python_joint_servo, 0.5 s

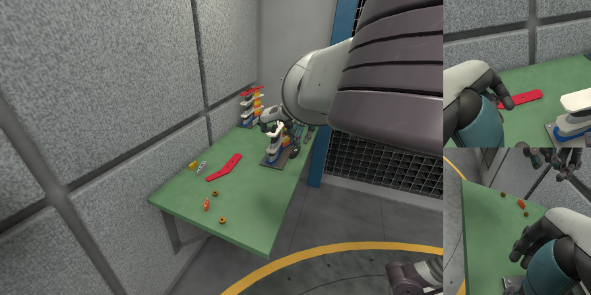R joints 118 96 -105 128 93 -37 -16, 525 -374 957, 9 8 -99, 73 67 12, 39, tips 21 28 154, 34 87 155, 9 87 154. L joints 134 19 -109 113 59 -46 107, 636 -227 1068, -12 -43 -90, -97 25 1, 35, tips 23 -20 139, 23 -96 141, 9 -54 93. Torso joints 454. Base. Camera 613 524 1422, 29 -82 -49, -95 -29 -8
right.servo_j([2.057, 1.681, -1.837, 2.240, 1.617, -0.639, -0.276])
right.gripper.move(0.039)
right.move_thumb(0.021, 0.028, 0.154)
right.move_index(0.034, 0.087, 0.155)
right.move_middle(0.009, 0.087, 0.154)
left.servo_j([2.334, 0.335, -1.901, 1.968, 1.032, -0.798, 1.867])
left.gripper.move(0.035)
left.move_thumb(0.023, -0.020, 0.139)
left.move_index(0.023, -0.096, 0.141)
left.move_middle(0.009, -0.054, 0.093)
torso.move(0.454)
base.move(0.000, 0.000, 0.000)

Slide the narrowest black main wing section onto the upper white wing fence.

right.servo_j([2.201, 1.798, -2.103, 2.327, 0.746, -0.663, 0.753])
right.gripper.move(0.040)
right.move_thumb(0.021, 0.028, 0.153)
right.move_middle(0.009, 0.088, 0.154)
left.servo_j([2.328, 0.335, -1.898, 1.967, 1.030, -0.802, 1.865])
left.move_middle(0.009, -0.054, 0.092)
torso.move(0.455)
